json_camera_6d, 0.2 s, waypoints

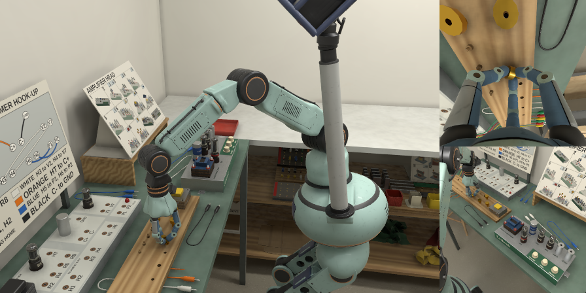R -164 269 1244, 6 93 37, 66 24 -71, 11, tips 0 -16 146, 10 7 146, -11 7 145. Base. Camera 1668, -1 -91 -42
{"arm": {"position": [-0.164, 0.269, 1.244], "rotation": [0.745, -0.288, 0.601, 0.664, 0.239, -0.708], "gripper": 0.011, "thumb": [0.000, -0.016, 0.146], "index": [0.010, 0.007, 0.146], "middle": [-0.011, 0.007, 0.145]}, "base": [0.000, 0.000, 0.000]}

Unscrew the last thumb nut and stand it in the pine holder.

{"arm": {"position": [-0.164, 0.270, 1.245], "rotation": [0.745, -0.289, 0.601, 0.664, 0.239, -0.708], "gripper": 0.000, "thumb": [0.000, -0.007, 0.142], "index": [0.004, -0.001, 0.142], "middle": [-0.005, 0.001, 0.141]}, "base": [0.000, 0.000, -0.001]}
